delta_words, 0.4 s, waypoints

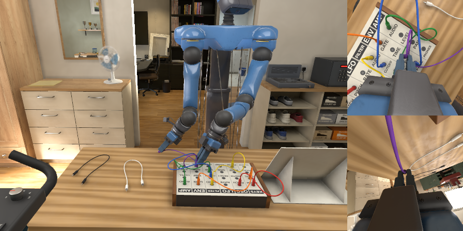R -58 582 1056, -61 79 5, -32 -18 -93, 10. L 120 553 891, -47 87 -17, -33 0 94, 10. Base. Camera 1469, 0 35 94, 100 -1 0

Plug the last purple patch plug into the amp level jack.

R right 0 close 10 L right 2 down 7 tipaway 0 close 9 B499500500
